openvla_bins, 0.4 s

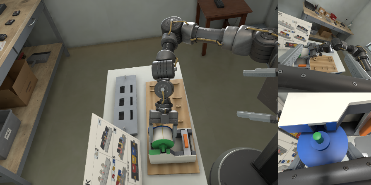R 95 194 838, -3 100 7, 100 3 4, 81. L 283 2 547, -81 -6 58, 29 -90 31, 110. Camera 1738, -13 -64 -75

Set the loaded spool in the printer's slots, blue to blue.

130 135 137 128 129 129 182 128 128 128 128 128 128 255
